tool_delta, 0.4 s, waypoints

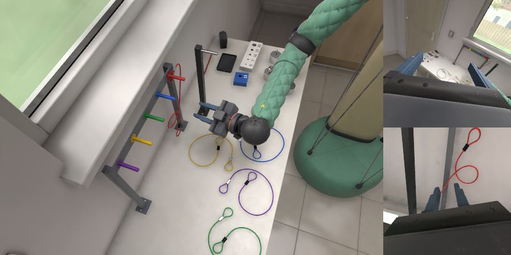R -38 736 503, -81 20 55, -47 34 -82, 34. L 544 451 61, -99 7 -14, -15 -13 98, 110. Camera 935, -8 86 51, 100 9 0

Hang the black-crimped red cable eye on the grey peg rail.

R526519511495499448500 L500500500500500500500
